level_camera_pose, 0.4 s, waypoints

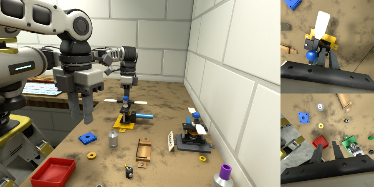R -140 189 356, 0 100 0, 89 0 -46, 32. L -53 272 661, -2 100 -9, 1 9 100, 12. Base. Camera 1210, 1 33 94, 100 -3 0
R465547339500600500589500454032 L487568415498600491501509600012 B500500500

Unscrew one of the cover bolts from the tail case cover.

R465548339500600500589500454032 L487569415499600491582506556012
